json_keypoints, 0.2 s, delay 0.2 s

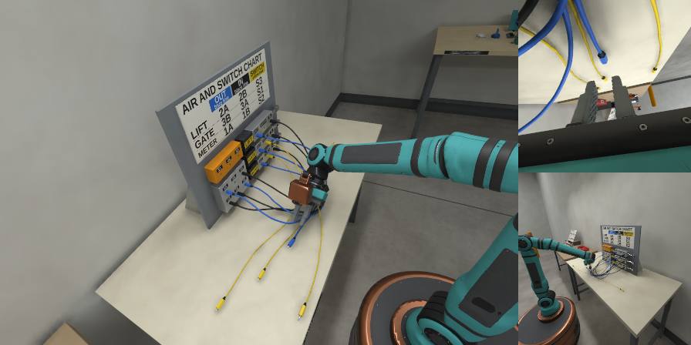R 547 -97 74, 22 72 -65, -96 30 0, 22. Camera 409 413 756, 34 -68 -65, -93 -34 -13
{"arm": {"points": [519.8, -183.6, 151.9, 566.7, -102.8, 73.6, 527.0, -90.6, 73.5]}}

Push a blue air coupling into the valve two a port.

{"arm": {"points": [525.3, -168.1, 149.9, 561.1, -84.5, 71.1, 542.0, -78.7, 71.1]}}
